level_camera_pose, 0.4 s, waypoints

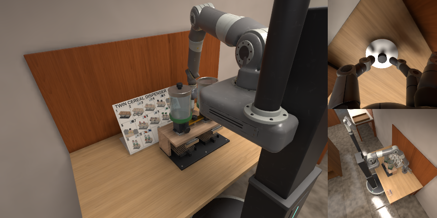R 165 624 1112, 1 100 3, 23 -3 97, 39, tips 0 -33 176, 30 125 157, 0 30 178, -30 125 157. Base. Camera 678, -4 48 88, 100 8 0
R541656528501600503523497597039t500500500i500500500m500500500r500500500 B500500500

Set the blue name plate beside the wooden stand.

R541660528501600503522497597039
